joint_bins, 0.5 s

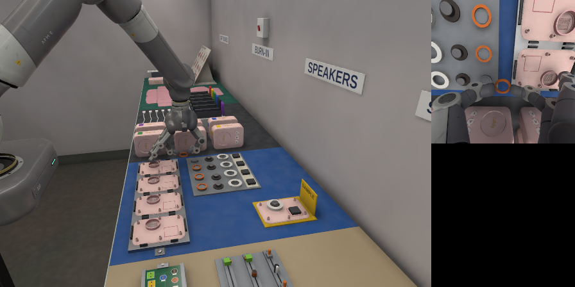R joints -22 40 13 101 -24 49 -147, 526 300 842, -2 0 -100, -100 8 2, 26, tips 0 -27 158, 30 114 166, 0 22 160, -30 114 166. Torso joints 730. Base. Camera 419 -644 1307, 22 89 -41, 97 -25 -2

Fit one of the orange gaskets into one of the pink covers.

110 102 127 183 140 92 165 18 128 128 128 128 128 128 128 128 128 128 128 128 129 128 128 128
